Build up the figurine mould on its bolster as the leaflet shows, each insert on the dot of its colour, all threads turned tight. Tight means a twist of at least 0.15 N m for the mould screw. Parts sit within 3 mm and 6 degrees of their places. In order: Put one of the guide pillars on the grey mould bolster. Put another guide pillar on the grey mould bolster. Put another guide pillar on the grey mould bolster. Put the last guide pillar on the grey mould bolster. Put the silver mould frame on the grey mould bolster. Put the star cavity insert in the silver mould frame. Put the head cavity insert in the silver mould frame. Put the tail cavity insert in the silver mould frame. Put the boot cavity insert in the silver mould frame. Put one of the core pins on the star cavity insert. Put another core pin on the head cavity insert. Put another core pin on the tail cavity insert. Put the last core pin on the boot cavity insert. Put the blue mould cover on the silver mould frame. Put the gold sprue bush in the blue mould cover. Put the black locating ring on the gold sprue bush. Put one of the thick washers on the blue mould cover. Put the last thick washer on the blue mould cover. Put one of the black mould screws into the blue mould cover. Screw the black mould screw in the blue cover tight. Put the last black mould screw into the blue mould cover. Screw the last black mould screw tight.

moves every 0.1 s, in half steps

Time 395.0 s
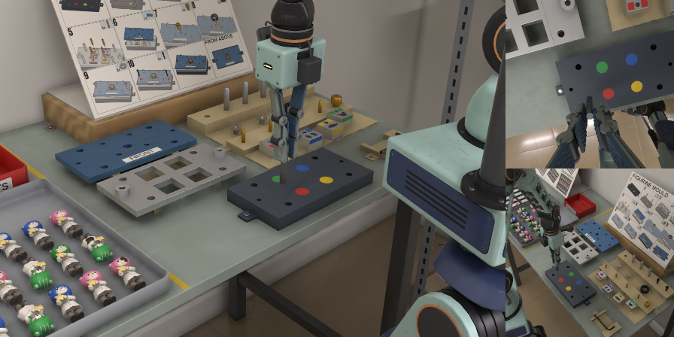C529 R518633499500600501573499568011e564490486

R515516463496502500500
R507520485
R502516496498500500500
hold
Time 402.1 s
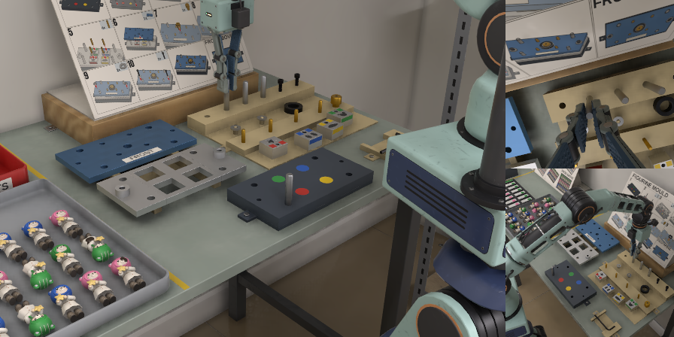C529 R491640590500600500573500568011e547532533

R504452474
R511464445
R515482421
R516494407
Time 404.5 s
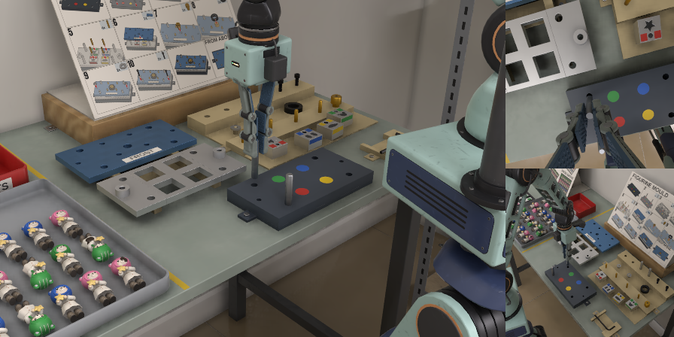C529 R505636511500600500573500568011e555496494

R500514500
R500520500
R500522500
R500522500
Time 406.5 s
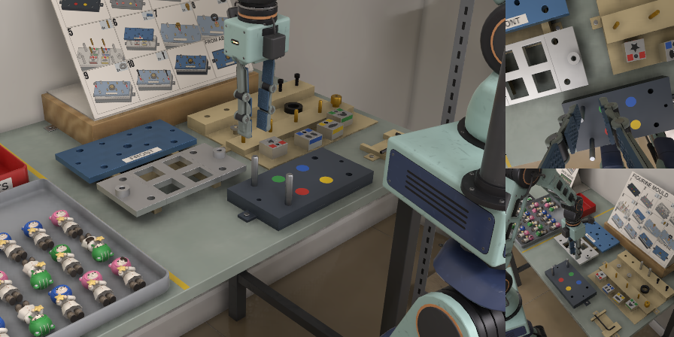C529 R505631521500600500573500568032e558495496

R496502612
R496502614
R495502610
R495502610
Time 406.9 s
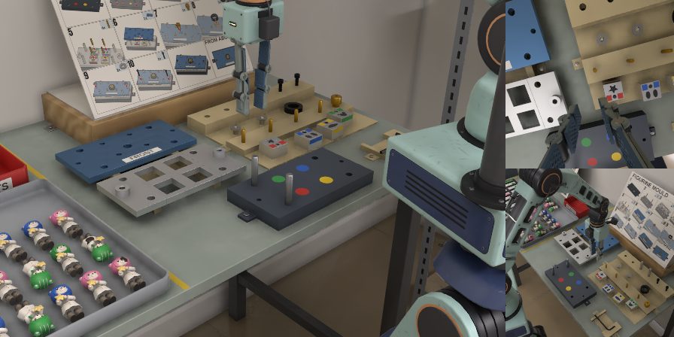C529 R503631548500600499573500568032e557502509

R494502612
R495500610
R495500608
R497500610
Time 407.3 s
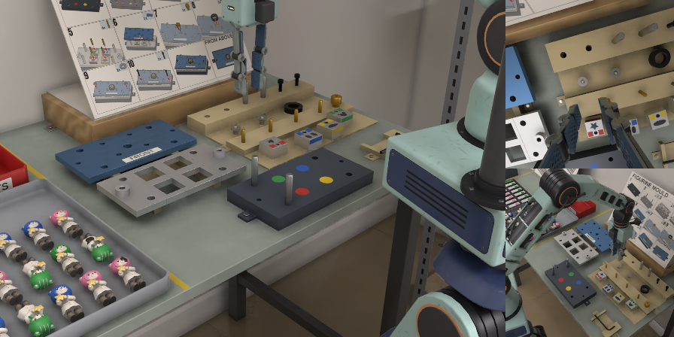C529 R502631572501600499573500568032e555511521

R497502610
R495502608
R494504596
R497506580
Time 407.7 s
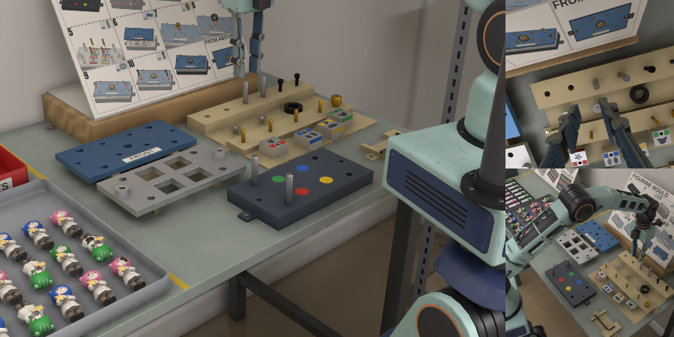C529 R501631595500600499573501568032e553525533

R498516552
R498522524
R497516508
hold
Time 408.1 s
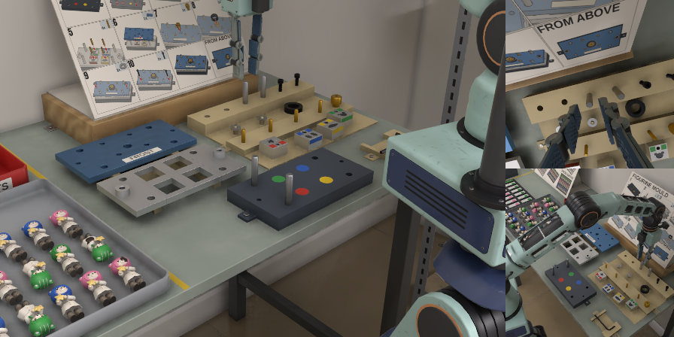C529 R501635600500600499573500568032e552533537

hold
hold
R500512498
R500528498
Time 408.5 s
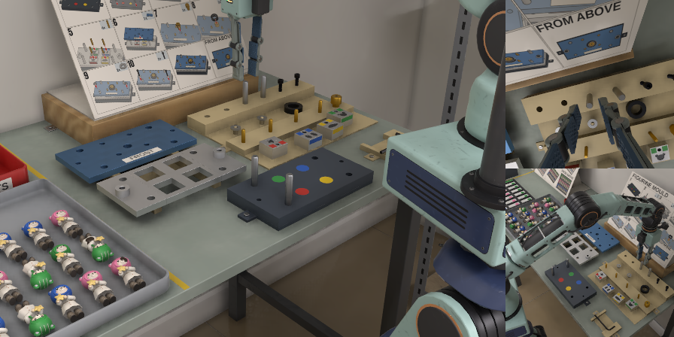C529 R501637600500600500573500568032e552533537

R500542498
R500546500
R500534500
R500516500
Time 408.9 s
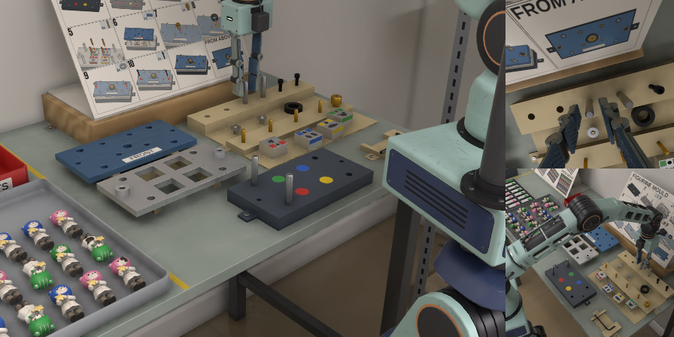C529 R501645600500600499573500568032e551537538

R500504500
hold
hold
R500498500500500500468
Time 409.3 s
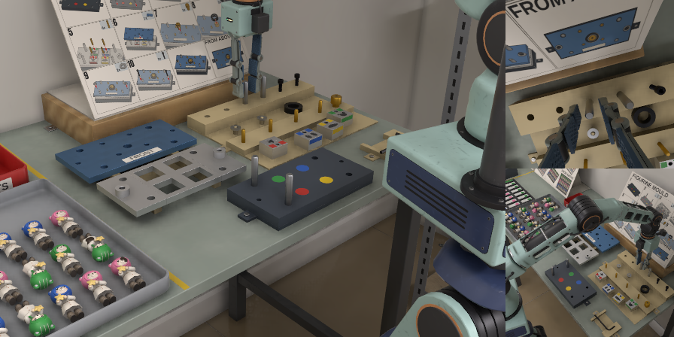C529 R501645600500600500573500568032e551537538

hold
hold
hold
hold
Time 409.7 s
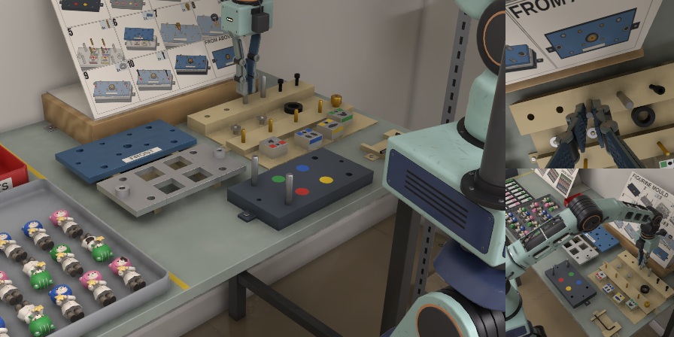C529 R501645600500600500573500568011e551537538

hold
hold
hold
R500482500
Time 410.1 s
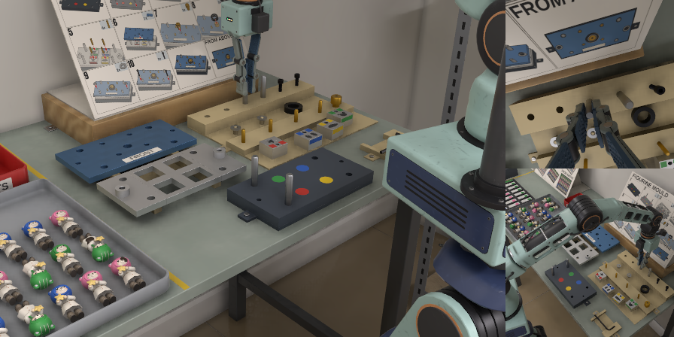C529 R501645599500600500573500568011e551537538

R500464500
R500448500
R502446496
R516452473
